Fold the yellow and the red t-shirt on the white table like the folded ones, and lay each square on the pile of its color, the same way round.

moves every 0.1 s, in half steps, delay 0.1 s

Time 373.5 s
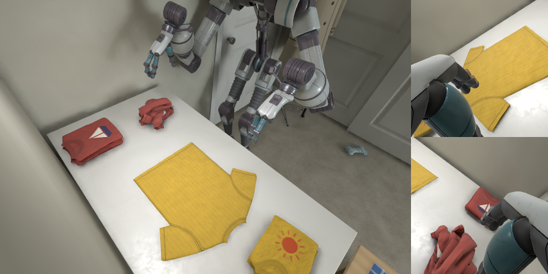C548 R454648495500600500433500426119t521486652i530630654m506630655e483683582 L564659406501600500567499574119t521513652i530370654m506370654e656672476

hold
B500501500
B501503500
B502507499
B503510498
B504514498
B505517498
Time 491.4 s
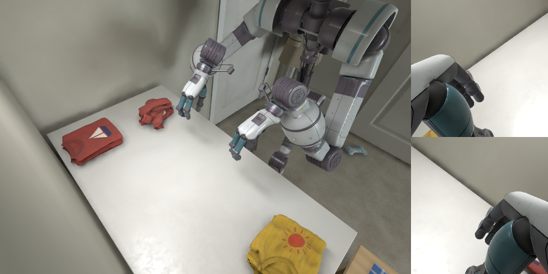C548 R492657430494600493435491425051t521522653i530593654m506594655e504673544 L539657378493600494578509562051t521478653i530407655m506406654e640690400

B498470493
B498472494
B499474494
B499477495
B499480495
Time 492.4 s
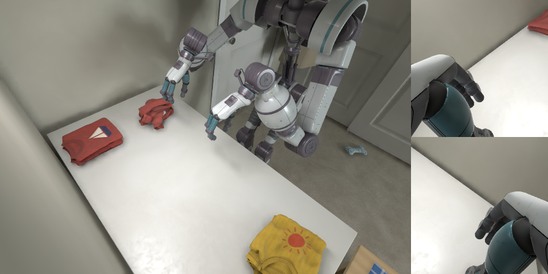C548 R474657452494600494432491427051t521522653i530593654m506594655e489673568 L519657399493600495580509559051t521478653i530407655m506406654e620690419

hold
hold
hold
hold
hold
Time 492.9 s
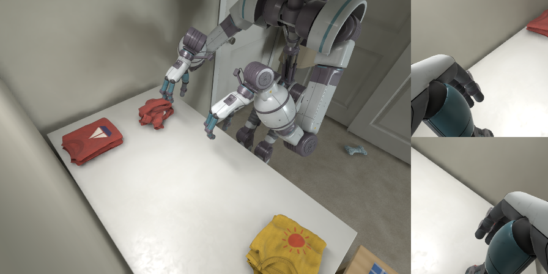C548 R474657454494600494432491427051t521522653i530593654m506594654e489673569 L519657400493600495580509559051t521478653i530407655m506406654e619690420

hold
hold
hold
hold
Re507508495
Re526526479
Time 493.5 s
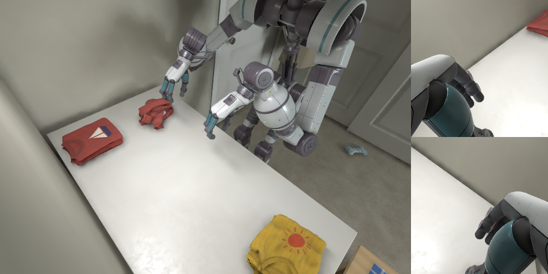C548 R473657454494600494432491427051t521522653i530593654m506594655e489673569 L518658400493600495580509559051t521478653i530407655m506406654e619690420

Re544540466
Re552544459
Re553542455
Re554540453
Re554536453
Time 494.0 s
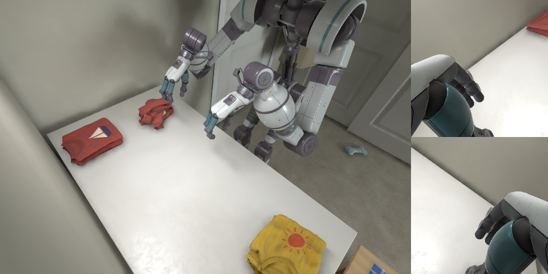C548 R473657454494600493432491427051t521522653i530593654m506594655e499683561 L518658400493600495580509559051t521478653i530407655m506406654e619690420

Re553532450
R501500498e553530450
Re554528449
Re555524447
Re546518456
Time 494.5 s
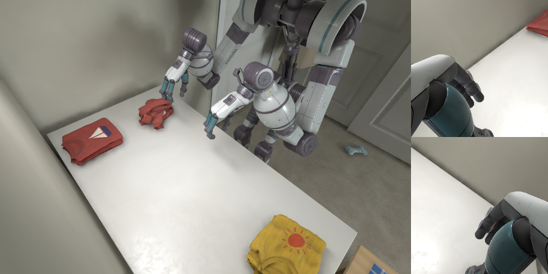C548 R473657454494600493432491427051t521522653i530593654m506594655e514691548 L518657400493600495580509559051t521478653i530407655m506406654e619690420

hold
hold
R499500502
hold
hold
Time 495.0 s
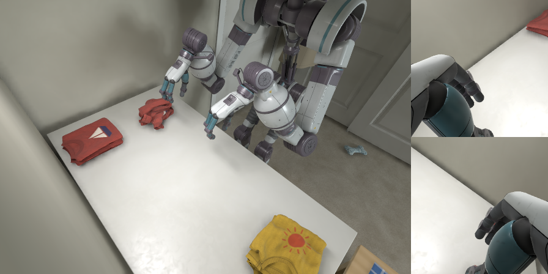C548 R473657454494600494432491427051t521522653i530593654m506594655e520694542 L518658400493600495580509559051t521478653i530407655m506406654e619690420

R496498498499500502500 L497502505500502500500t500498500i500502500m500501500
R489494499e480492514 L494504513500504500500t500495500i500505500m500505500
R479488498496500503500e461484525 L489506528500506500500
R470482498494500504500e463484520 L482510540501510498500m500501500
R460478500493500505500 L474516552501514498500t501491499i500506499m500502500
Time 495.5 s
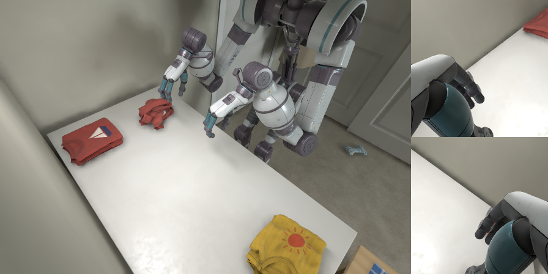C548 R471656453492599493432489428051t521522653i530593654m506594654e516692545 L517658403493600495582509557043t521474653i530411655m506410654e619690421

R452472499492500507500 L471518559501516498500t500500499i500501500m500501500
R449472499491502509500 L469520563501518498500t500501500i500499500
R449472499491502509500 L468520565503518499500e494498499
R446472500491500509500 L466520566503518499500e499492479
R445472502489500508500 L466522564503520499500e492494489
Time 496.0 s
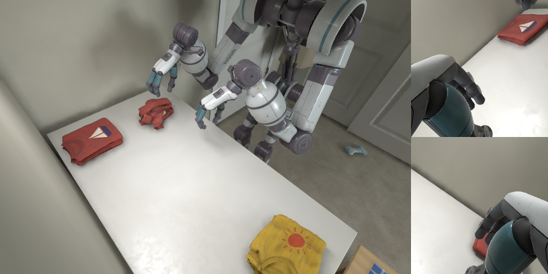C548 R458649453486598486432480429051t521522653i530593654m506594655e509689546 L510663419495600496589507544040t521472653i530412655m506412654e616691424

R445478502489502508500 L465524563503520499500e486502511
R446478505491502509500 L462524564503518499500e486496497
R445474507491502509500 L460522563501518498500e485486477
R446478505491500509500 L462526559501520498500e482490487
R446480505491502509500 L463526557503520499500e479500507
